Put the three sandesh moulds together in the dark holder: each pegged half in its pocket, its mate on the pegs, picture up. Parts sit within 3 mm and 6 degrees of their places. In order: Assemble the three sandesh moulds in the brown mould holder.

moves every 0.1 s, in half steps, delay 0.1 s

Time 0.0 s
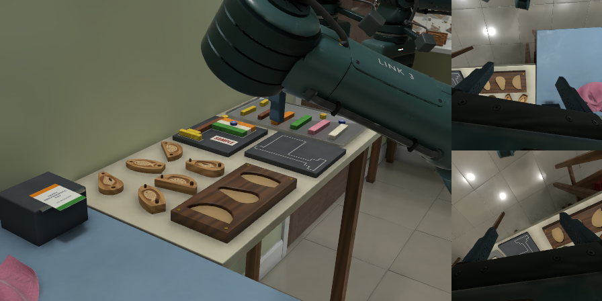C524 R574584494499600500423499436110e643539524 L529568438500600499423500436110e505526368

hold
B503499499
B512495496
B524490491
B535486487
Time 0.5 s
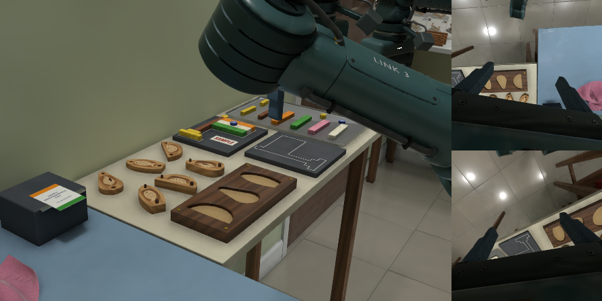C524 R573583497499600500422499437110e643539526 L528568441500600500422500437110e504526371

B544482484
B552479481
B557476479
B559476478
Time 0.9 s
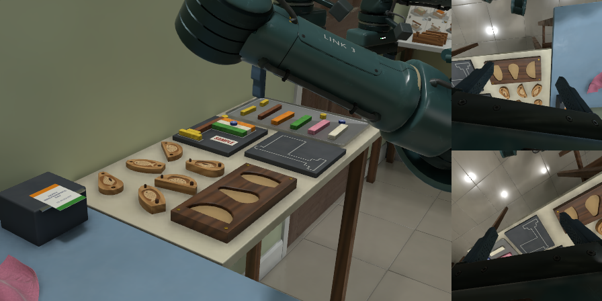C524 R572584521499600500419499441110e643539544 L524568468500600499419500441110e497526396

B559475478
B557476479
B551479481
B544482483
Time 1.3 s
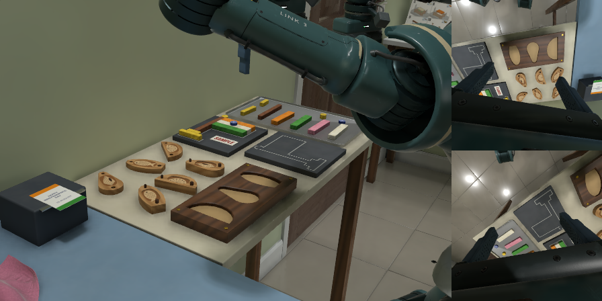C524 R572584551499600500416499446110e644539569 L520569501500600499415500447110e489526431

B536485486
B526489490
B515494494
hold
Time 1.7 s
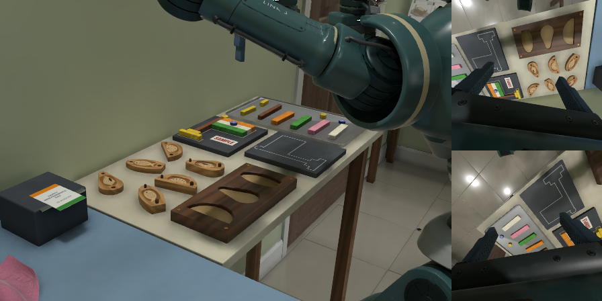C524 R573584568499600500414499450110e646539585 L520569520500600499413500450110e485526454

hold
hold
hold
hold
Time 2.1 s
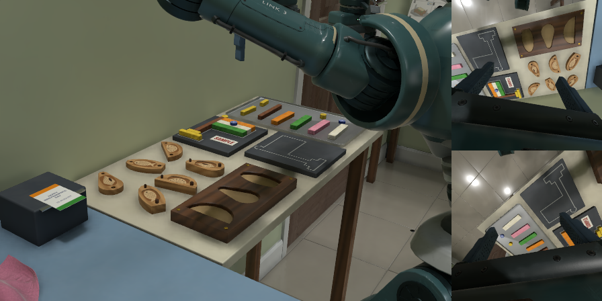C524 R573584568499600500414499450110e646539586 L520568520500600499413500450110e485526455

hold
hold
L483524499500492500489
L465550496500484500479
L448572492500478500500
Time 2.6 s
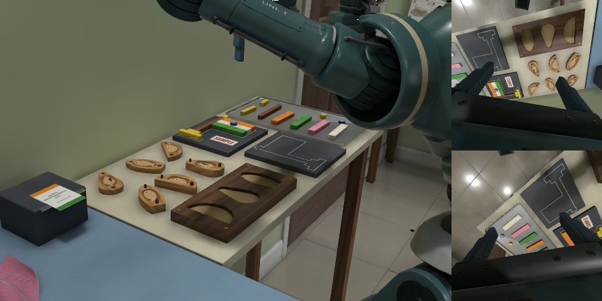C524 R573584568499600500414499450110e646539586 L518570520500600499415500448110e484527455

L438584490500474500477
L435590490500472500500
L434590491501472502484e492540467
L434590491501472502500e495536470
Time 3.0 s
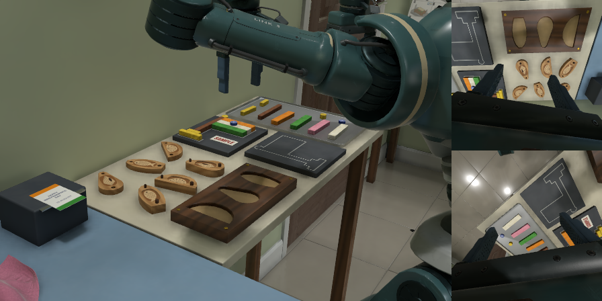C524 R573584568499600500414499450110e646539586 L506588518501600499426500433078e481537448

L434588491501470502491e496536477
L434590491500470500500e496534480
L437590492500472500500e497530487
L437592492501472502500e498526491
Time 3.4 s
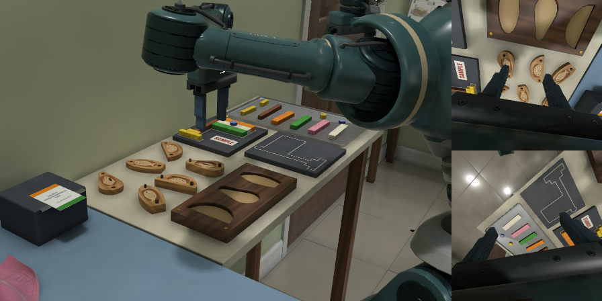C524 R573584568499600500414499450110e646539586 L492607516500600499442500419061e480545443

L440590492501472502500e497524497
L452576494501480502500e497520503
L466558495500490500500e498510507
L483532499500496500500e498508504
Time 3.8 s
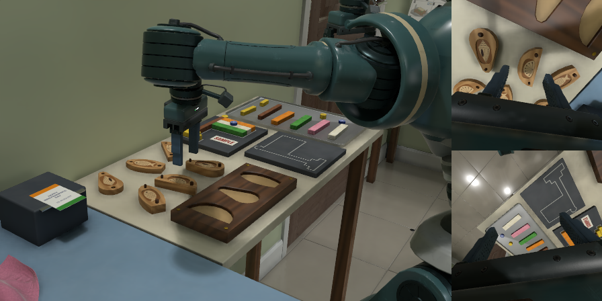C524 R573584568499600500414499450110e646539586 L479626514500600500458500409061e479550443

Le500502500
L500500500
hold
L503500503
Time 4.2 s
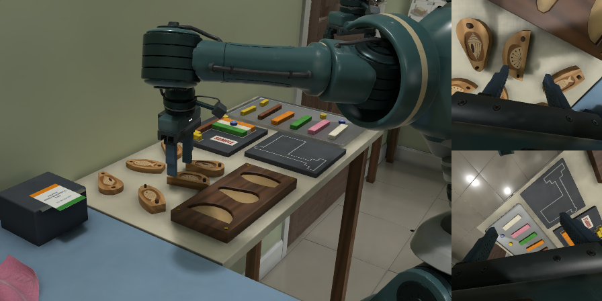C524 R573584568499600500414499450110e646540586 L477630514500600500460500408061e479551444

L514504509501496502500
L524512519503490500500
L527526522502490499500
L521538518500492500500
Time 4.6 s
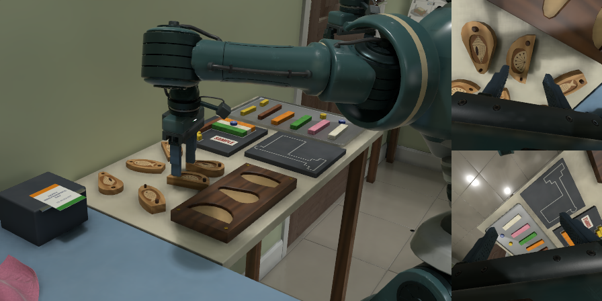C524 R573584568499600500414499450110e646539586 L480632516500600501463500407061e479551445

L512536511
L505528503
L500514500
L499506498
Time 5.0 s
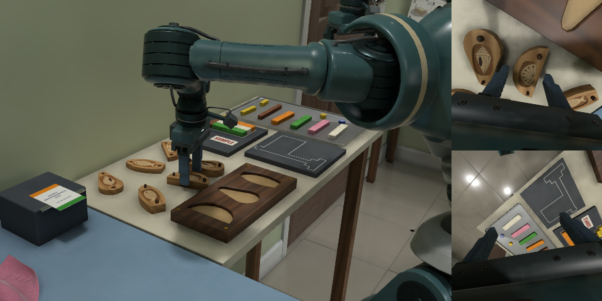C524 R573584568499600500414499450110e646539586 L483639519500600500467500406061e478552450

hold
L500500500
L500500500500500500473
hold
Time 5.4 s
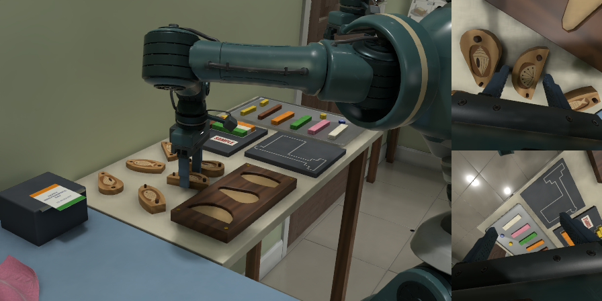C524 R573584568499600500414499450110e646539586 L483639519500600500467500406061e478553451

hold
hold
hold
hold
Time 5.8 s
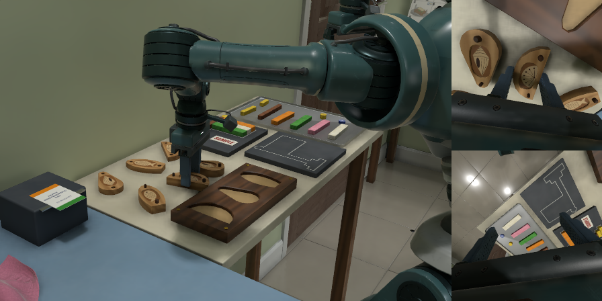C524 R573584568499600500414499450110e646540586 L483639519500600500467500406045e478553451

L500494500
L500472500
L503450495500502500500
L514452461500508500500
L523466424500514500500
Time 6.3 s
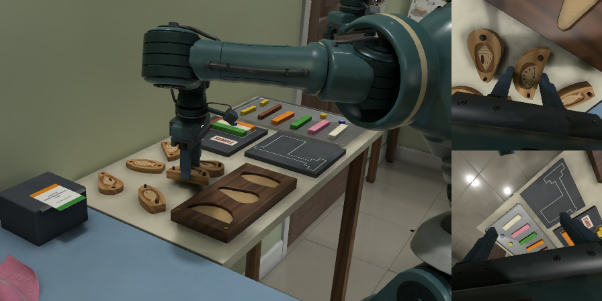C524 R573584568499600500414499450110e646540586 L483634518500600501466500406045e478552448

L530484404500520500500
L532496397499522498500
L532502397497522500500
L531502401498520501500
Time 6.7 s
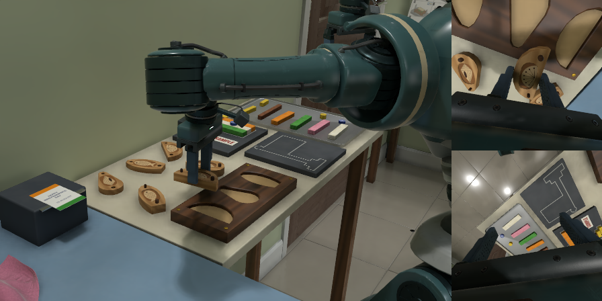C524 R573584568499600500414499450110e646540586 L489629499500600501454501411045e483556426

L525508417498516501500
L520512438499512498500
L510508470
L502502490
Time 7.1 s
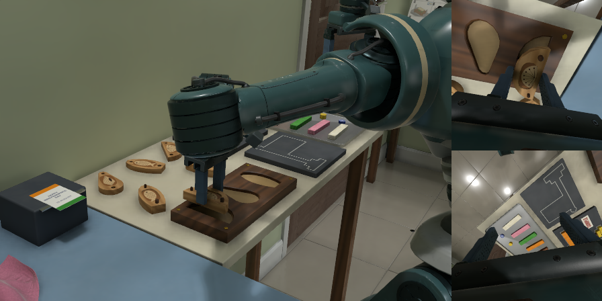C524 R573584568499600500414499450110e646540586 L495631482500600501443501418045e493562408

L500500500
hold
hold
L505504503
L510508502
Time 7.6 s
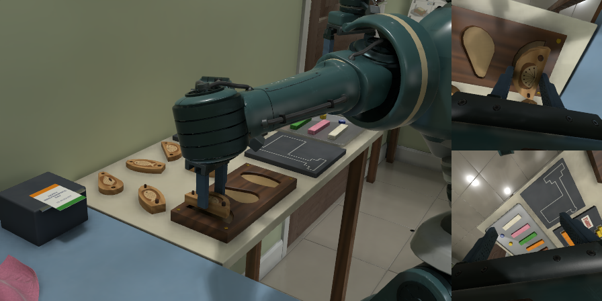C524 R573584568499600500414499450110e646540586 L495631481500600501443501418045e494562407

L508512501
L503516500
L500516500
L500514500
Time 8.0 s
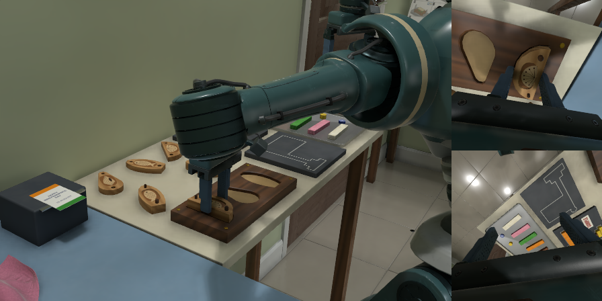C524 R573584568499600500414499450110e646539586 L497634481500600501442501418045e493561408

L500508500
hold
hold
L500502500500500500510
L500502500500500500507
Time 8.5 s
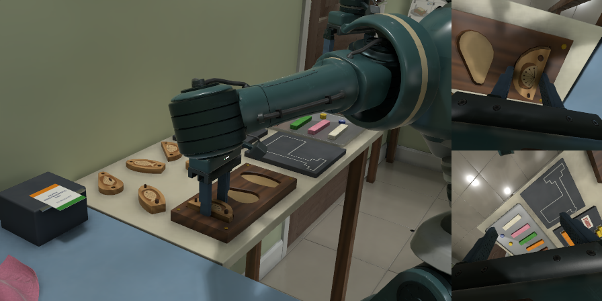C524 R573584568499600500414499450110e646539586 L497635481500600501443501418045e493561408

hold
hold
L496488501500500500506
L488466505
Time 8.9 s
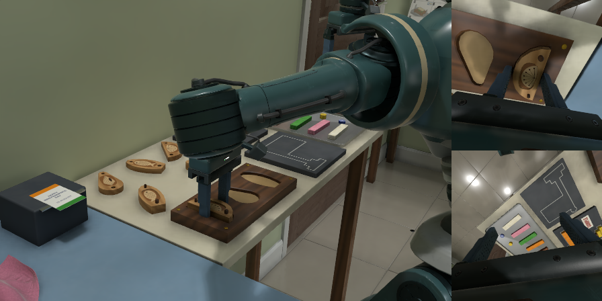C524 R573584568499600500414499450110e646540586 L497636481500600501443501418052e493561408

L468460515500510500506
L443476526498524501500
L426490533498534501500
L421498535500538500500
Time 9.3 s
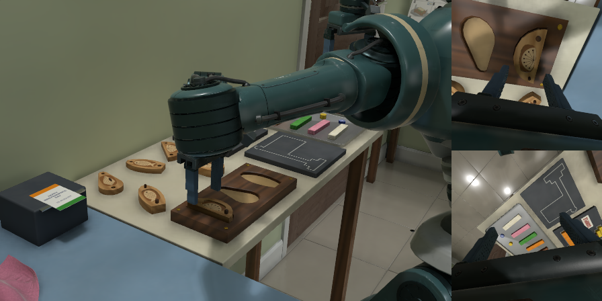C524 R573584568499600500414499450110e646540586 L490629484500600500436500423061e492560410

L421500535500538500500
L421502535500538503500
L429508531500534503500
L442516525498528501500
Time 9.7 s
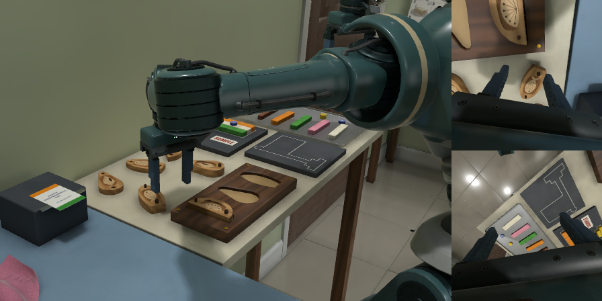C524 R573584568499600500414499450110e646539586 L473629491500600500417500444061e486558419

L461516516498518501500
L483510507501508502500
L496502501
hold
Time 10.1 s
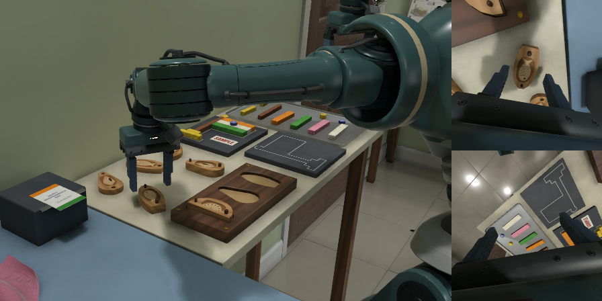C524 R573584568499600500414499450110e646539586 L464632495500600500410500457061e483557426

hold
L503512500499498498500
L504526502e495496510
L503532503500498500500e494496511
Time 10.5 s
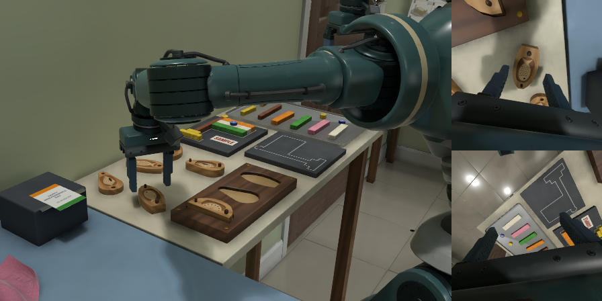C524 R573584568499600500414499450110e646539586 L464633495500600500410500457061e483557426

L501526502e495498507
L502518499e497502503
L500512500e497502503
Le498500501
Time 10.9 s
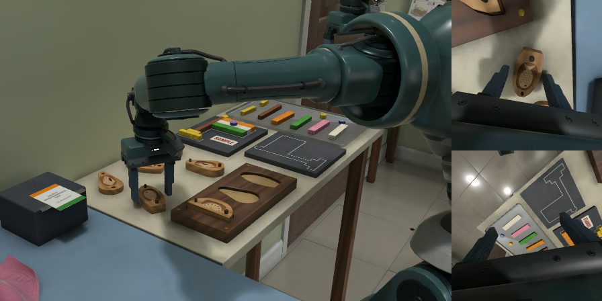C524 R573584568499600500414499450110e646539586 L464639495500600500410500456061e483556428

hold
hold
L500500500500500500473
hold
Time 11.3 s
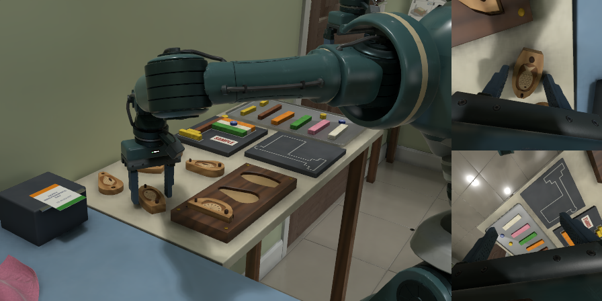C524 R573584568499600500414499450110e646539586 L464639495500600500410500456061e482556428

hold
hold
hold
hold
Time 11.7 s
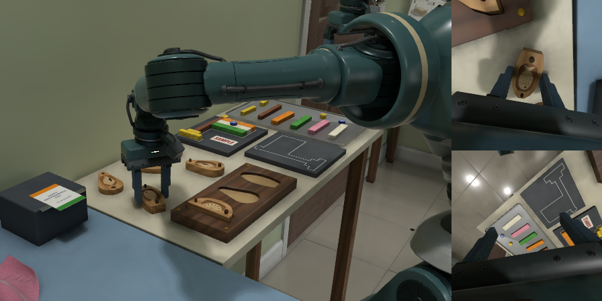C524 R573584568499600500414499450110e646539586 L464639495500600500410500456046e482556428

L503496500
L508480503500496500500
L521462508502492499500
L547460517500486500500
L573468529500480500500
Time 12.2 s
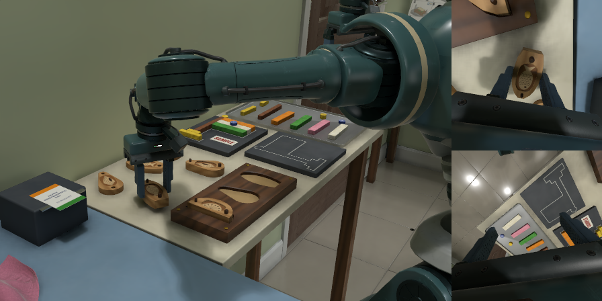C524 R573584568499600500414499450110e646539586 L466635496500600500412500453046e483556427

L587482535500476500500
Re500502500 L591494534500476497500e489488533
L593500536500476497500
L591500537502476499500
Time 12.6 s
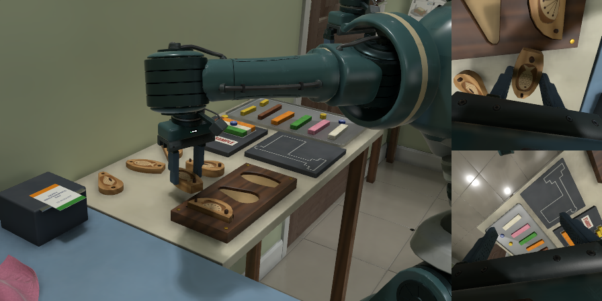C524 R573584568499600500414499450110e646539586 L484631503500600500421500439046e482555431

L594502534499476498500
L593500536499476498500
L593500536502476499500e492484576
L588500534502476499500e495484576
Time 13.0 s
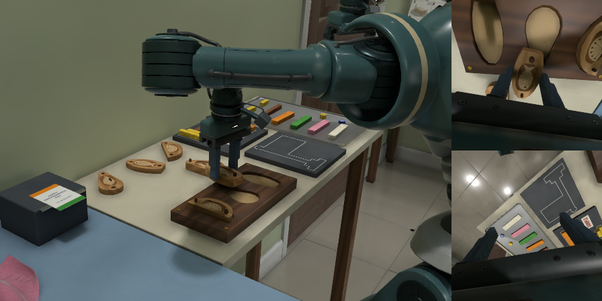C524 R573584568499600500414499450110e646539586 L504631511500600499432499426046e479553444

L573498529502482499500
L555500521499488498500
L529500512
L508500503
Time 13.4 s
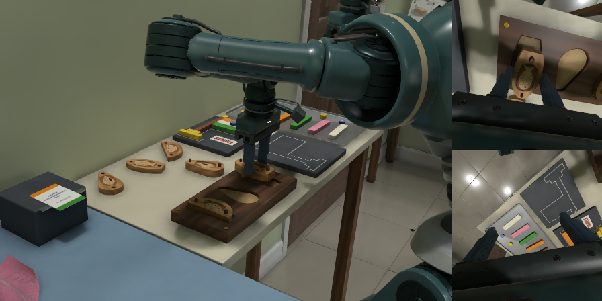C524 R573584568499600500414499450110e646540586 L520631517500600500443500418046e479551460

hold
hold
L505504493
L508508488
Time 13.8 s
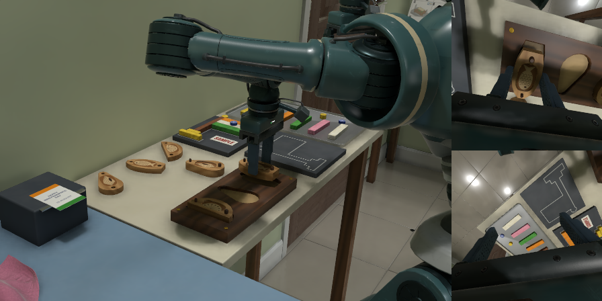C524 R573584568499600500414499450110e646539586 L521631517500600499444500417046e479551461

L505512490
L502516496
L500518500
L500516500
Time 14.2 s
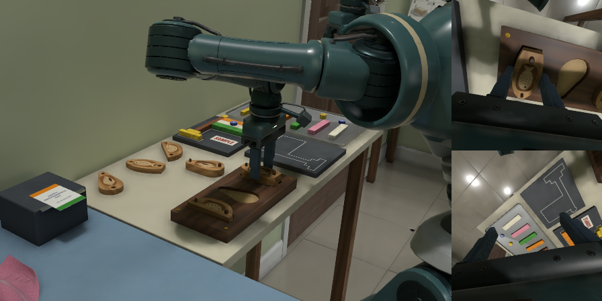C524 R573584568499600500414499450110e646540586 L522633516500600499443500418046e479552460

hold
L500502500
hold
hold
L500502500503500500510
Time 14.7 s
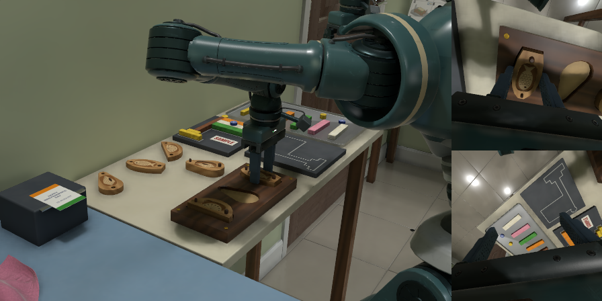C524 R573584568499600500414499450110e646540586 L522635516500600499444499417046e479553461

L500502500503500500507
L500500500500500500500
L500500500
L492490507500498500506
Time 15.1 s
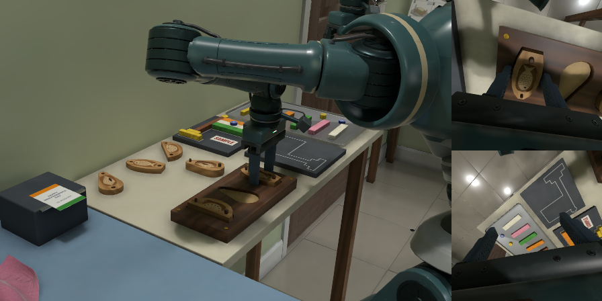C524 R573584568499600500414499450110e646540586 L522635516500600500443500417053e479553461

L481472514500494500500
L458464528500486500509
L435474547500478500500
L420488557500474500500e501490510
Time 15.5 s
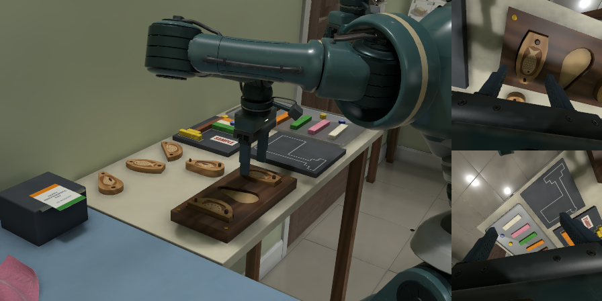C524 R573584568499600500414499450110e646540586 L515630520500600500450500413067e478551459

L415496561502472499500e502492517
L423506554503476500500
L442516540501482502500
L466516525501488502500
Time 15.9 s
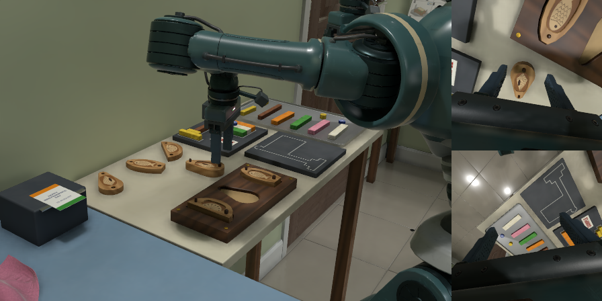C524 R573584568499600500414499450110e646540586 L498630532500600501467501406067e479551463

L485510510
hold
L502500499
hold
